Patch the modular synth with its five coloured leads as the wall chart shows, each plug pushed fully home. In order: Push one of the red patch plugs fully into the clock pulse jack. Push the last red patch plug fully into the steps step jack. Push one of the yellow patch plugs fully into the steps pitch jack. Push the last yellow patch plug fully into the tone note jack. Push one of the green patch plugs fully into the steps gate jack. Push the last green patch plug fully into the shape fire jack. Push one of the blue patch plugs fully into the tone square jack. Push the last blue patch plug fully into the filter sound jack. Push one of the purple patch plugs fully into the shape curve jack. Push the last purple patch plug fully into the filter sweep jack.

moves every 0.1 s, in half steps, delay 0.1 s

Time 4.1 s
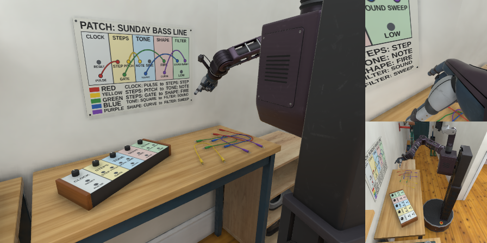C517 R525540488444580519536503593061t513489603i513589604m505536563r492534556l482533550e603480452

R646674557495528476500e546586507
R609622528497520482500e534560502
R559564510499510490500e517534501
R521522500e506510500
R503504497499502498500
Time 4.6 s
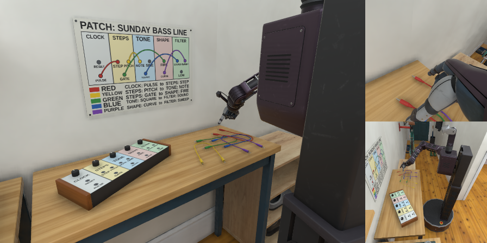C517 R553574499460588525552500585061t513489603i513589604m505536563r492534556l482533550e614500455

hold
hold
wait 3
R497496497
hold
hold
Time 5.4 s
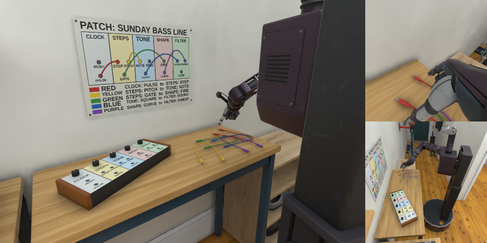C517 R553573499460588525553500585061t513489603i513589604m505536563r492534556l482533550e613500455

hold
R499500496500514500500t500507501i500493501
R496500495500532500500t500511498i500489497
R494504495500554500500t500511495i500486491e437506504
R494504495499570498500t500512489i500488487e408496500
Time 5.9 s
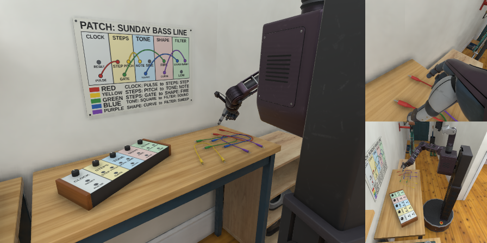C517 R553574499465588532569501573044t513500602i513576601m505536563r492534556l482533550e607501455

R494504495501578498500t500511488i500490490e394494494
R494502495501580498500t501512491i501490495
R494504495501582498500t501510496i501490499
R495502497499580498500t501511499i501490500
R493502498501574502500t501509500i501495500e387504456
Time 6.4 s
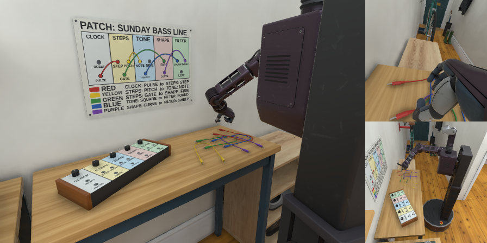C517 R553576499495589546599499512018t514517591i514559592m505536563r492534556l482533550e579499450

R493500498501550504500t500503500i500498499r500500499
Rt500505498i502491496m500500498r500500498l501500498
R501498498500504500500t500499500i500499500m500500499r500500499l501500500
Rt500501500
Rt501508497i501494498m500500499r500500499l500500499
